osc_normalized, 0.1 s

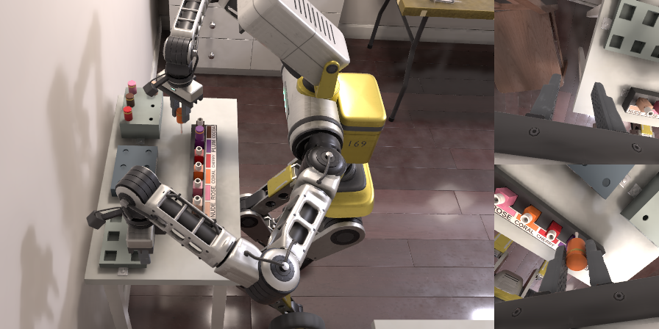R 373 -37 188, 0 -1 -100, 78 -62 0, 23. L 421 378 207, 0 0 -100, 0 -100 0, 40. Base. Camera 301 938 1153, -8 -64 -76, -100 3 8

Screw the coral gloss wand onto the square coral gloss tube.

[-0.072, 0.118, -0.014, 0.003, 0.004, 0.181, 0.67, 0.000, 0.000, 0.000, 0.000, 0.000, 0.000, 0.27, 0.000, 0.000, 0.000]
